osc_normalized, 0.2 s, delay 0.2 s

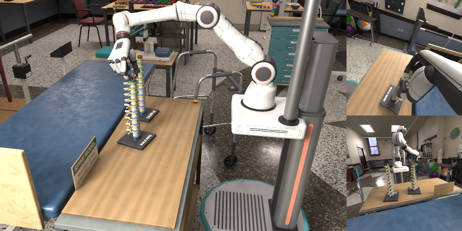R 659 104 354, -32 7 -94, 17 99 1, 15, tips 25 41 154, 25 91 156, 9 64 89, -14 61 79, -31 60 72. Base. Camera 254 1429 903, 14 -87 -48, -99 -16 0

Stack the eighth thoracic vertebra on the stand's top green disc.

[-0.002, -0.001, -0.004, 0.000, 0.000, 0.000, 0.76, -0.004, -0.023, 0.004, -0.003, 0.028, 0.006, 0.000, 0.000, 0.000, 0.000, 0.000, 0.000, 0.000, 0.000, 0.000, 0.000, 0.000, 0.000]
